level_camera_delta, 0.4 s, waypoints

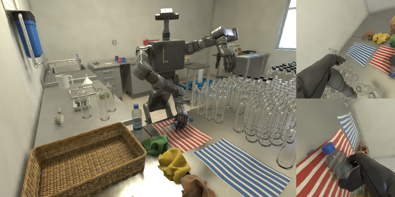R 178 570 904, -39 90 -20, 46 0 -89, 50, tips 15 14 124, 21 78 125, 4 80 125, -12 79 121, -27 75 109. L 435 211 948, 0 100 0, -12 0 99, 96, tips 15 12 123, 21 -106 124, 4 -106 125, -13 -107 122, -28 -104 102. Base. Camera 604, -2 38 93, 100 4 0

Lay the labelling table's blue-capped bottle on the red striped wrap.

R502506502500500501485t499524495i500488498m500491498r500498500l500500500 L500500500 B500500500
